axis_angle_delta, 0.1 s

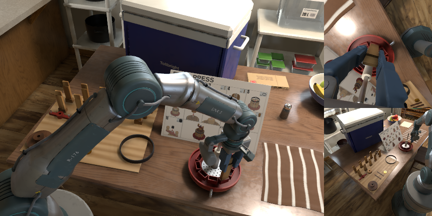R 307 -565 896, 1 1 -100, -45 89 0, 29. Base. Camera -298 -365 1706, 74 4 -67, 7 -100 2

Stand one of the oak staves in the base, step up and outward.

position: 0.0 0.0 -0.9; rotation: 0.02 -0.89 0.46 0.1; gripper: 0.0
base: 0.0 0.0 0.0
